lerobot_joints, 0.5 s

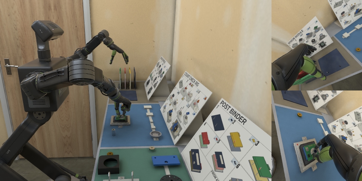R joints 116 34 -126 121 -116 37 -120, 432 -53 48, -1 0 -100, 75 66 -1, 7, tips 15 31 124, 16 62 126, 6 44 68, -10 40 60, -21 40 54. L joints 97 81 -58 113 86 -93 31, 412 384 264, 1 0 -100, -100 0 -1, 96, tips 15 12 123, 21 -106 124, 4 -106 125, -13 -107 122, -28 -104 102. Torso joints 372. Base. Camera 446 -1166 565, 6 95 -32, 100 -6 1
{"right_j1.pos": 115.7, "right_j2.pos": 34.4, "right_j3.pos": -125.6, "right_j4.pos": 120.7, "right_j5.pos": -116.0, "right_j6.pos": 36.7, "right_j7.pos": -120.4, "right_grip.pos": 7, "right_thumb_x.pos": 15.1, "right_thumb_y.pos": 31.1, "right_thumb_z.pos": 124.3, "right_index_x.pos": 16.3, "right_index_y.pos": 61.9, "right_index_z.pos": 125.9, "right_middle_x.pos": 6.4, "right_middle_y.pos": 43.7, "right_middle_z.pos": 68.4, "right_ring_x.pos": -9.5, "right_ring_y.pos": 40.0, "right_ring_z.pos": 60.0, "right_little_x.pos": -20.7, "right_little_y.pos": 39.9, "right_little_z.pos": 54.2, "left_j1.pos": 96.8, "left_j2.pos": 80.9, "left_j3.pos": -58.2, "left_j4.pos": 113.1, "left_j5.pos": 86.1, "left_j6.pos": -92.9, "left_j7.pos": 30.7, "left_grip.pos": 100, "left_thumb_x.pos": 15.1, "left_thumb_y.pos": 12.0, "left_thumb_z.pos": 123.1, "left_index_x.pos": 21.1, "left_index_y.pos": -105.6, "left_index_z.pos": 124.2, "left_middle_x.pos": 4.0, "left_middle_y.pos": -106.2, "left_middle_z.pos": 125.3, "left_ring_x.pos": -12.5, "left_ring_y.pos": -106.9, "left_ring_z.pos": 121.5, "left_little_x.pos": -28.1, "left_little_y.pos": -104.4, "left_little_z.pos": 102.2, "t1.pos": 372.5, "forward.pos": 0.0, "left.pos": 0.0, "turn_left.pos": 0.0}

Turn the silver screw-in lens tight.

{"right_j1.pos": 108.6, "right_j2.pos": 21.2, "right_j3.pos": -114.2, "right_j4.pos": 121.0, "right_j5.pos": -118.5, "right_j6.pos": 81.3, "right_j7.pos": -62.4, "right_grip.pos": 0, "right_thumb_x.pos": 16.2, "right_thumb_y.pos": 42.3, "right_thumb_z.pos": 120.5, "right_index_x.pos": 17.7, "right_index_y.pos": 50.3, "right_index_z.pos": 122.5, "right_middle_x.pos": 6.4, "right_middle_y.pos": 43.7, "right_middle_z.pos": 64.4, "right_ring_x.pos": -9.5, "right_ring_y.pos": 41.0, "right_ring_z.pos": 57.1, "right_little_x.pos": -21.1, "right_little_y.pos": 40.8, "right_little_z.pos": 51.6, "left_j1.pos": 96.9, "left_j2.pos": 80.8, "left_j3.pos": -58.2, "left_j4.pos": 112.9, "left_j5.pos": 86.1, "left_j6.pos": -93.1, "left_j7.pos": 30.7, "left_grip.pos": 100, "left_thumb_x.pos": 15.1, "left_thumb_y.pos": 12.0, "left_thumb_z.pos": 123.1, "left_index_x.pos": 21.1, "left_index_y.pos": -105.6, "left_index_z.pos": 124.2, "left_middle_x.pos": 4.0, "left_middle_y.pos": -106.2, "left_middle_z.pos": 125.3, "left_ring_x.pos": -12.5, "left_ring_y.pos": -106.9, "left_ring_z.pos": 121.5, "left_little_x.pos": -28.1, "left_little_y.pos": -104.4, "left_little_z.pos": 102.2, "t1.pos": 371.3, "forward.pos": 0.0, "left.pos": 0.0, "turn_left.pos": 0.0}
